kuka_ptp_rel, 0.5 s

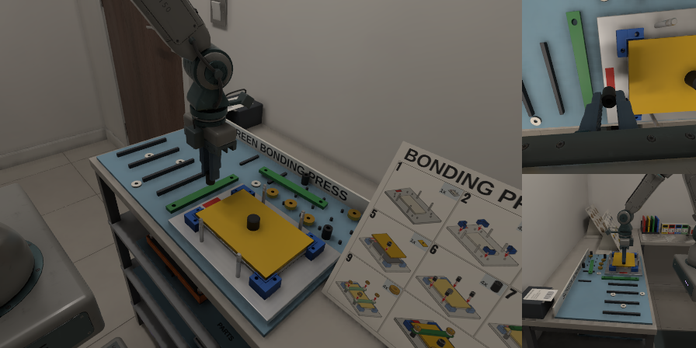R joints -19 23 -24 124 16 36 -15, 466 -11 931, 1 1 -100, -3 -100 -1, 18. Torso joints 529. Base. Camera 121 -455 1323, 62 54 -58, 69 -72 7

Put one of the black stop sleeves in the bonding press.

PTP_REL {A1 6.74, A2 -10.64, A3 -4.95, A4 10.62, A5 -5.69, A6 -0.78, A7 -8.01}
GRIP(0.2)
